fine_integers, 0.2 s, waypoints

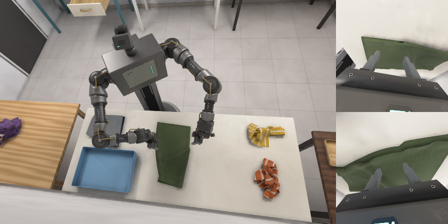R 480 -113 894, 12 18 -98, -90 44 -3, 60. L 579 149 936, -20 -30 -93, 79 -61 2, 64. Base. Camera 936 -45 2270, -43 8 -90, 42 90 -12
47993,-11266,89405,-15599,24938,1256,5973,57854,14948,93556,26232,12862,-4728,6389,0,0,0

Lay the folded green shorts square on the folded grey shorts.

48079,-10558,88418,-13702,25837,1482,6120,59134,12224,90871,26159,12727,-5411,6389,3,0,6
